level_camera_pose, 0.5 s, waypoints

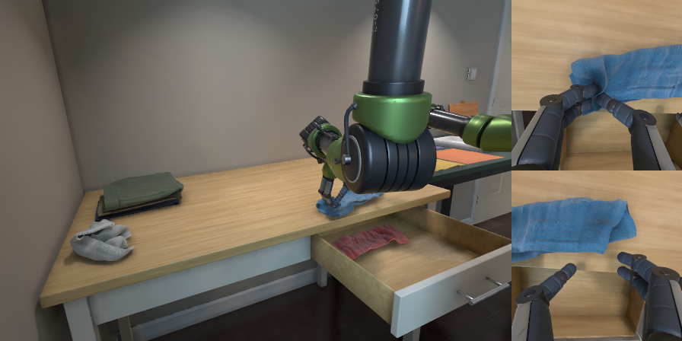R 382 299 867, 0 98 18, 81 -11 57, 59, tips 0 -39 146, 12 38 147, -12 38 147. L 226 326 812, 2 98 18, 92 -9 39, 0, tips 0 7 142, 12 -7 144, -12 -9 145. Base. Camera 1184, -1 26 97, 100 5 0
R595575467500598518581489557059t500500500i500500500m500500500 L556581453502598518592491539000t500500500i500500500m500500500 B500500500

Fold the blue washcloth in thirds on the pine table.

R596575466500595532564475573035t500515498i500488499m500488499 L556582453t500482490i500515493m500516493
